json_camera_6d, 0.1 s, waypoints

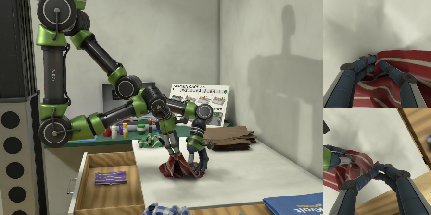R 56 169 1318, 29 95 13, -27 21 -94, 0, tips 0 -8 145, 12 6 147, -12 5 146. L 153 262 1458, 11 98 16, -73 19 -66, 8, tips 0 13 145, 12 -11 147, -12 -13 147. Base. Camera 1326, -2 -99 -17
{"right": {"position": [0.056, 0.169, 1.318], "rotation": [0.917, -0.235, -0.321, -0.274, 0.210, -0.939], "gripper": 0.000, "thumb": [0.000, -0.008, 0.145], "index": [0.012, 0.006, 0.147], "middle": [-0.012, 0.005, 0.146]}, "left": {"position": [0.153, 0.262, 1.458], "rotation": [0.678, 0.038, -0.734, -0.726, 0.188, -0.661], "gripper": 0.008, "thumb": [0.000, 0.013, 0.145], "index": [0.012, -0.011, 0.147], "middle": [-0.012, -0.013, 0.147]}, "base": [0.000, 0.000, 0.000]}

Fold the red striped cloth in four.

{"right": {"position": [0.056, 0.170, 1.318], "rotation": [0.918, -0.246, -0.311, -0.264, 0.206, -0.942], "gripper": 0.001, "thumb": [0.000, 0.023, 0.124], "index": [0.012, -0.020, 0.131], "middle": [-0.012, -0.019, 0.132]}, "left": {"position": [0.153, 0.265, 1.459], "rotation": [0.678, 0.039, -0.734, -0.726, 0.191, -0.660], "gripper": 0.000, "thumb": [0.000, 0.008, 0.145], "index": [0.012, -0.005, 0.147], "middle": [-0.012, -0.008, 0.147]}, "base": [0.000, 0.000, 0.000]}
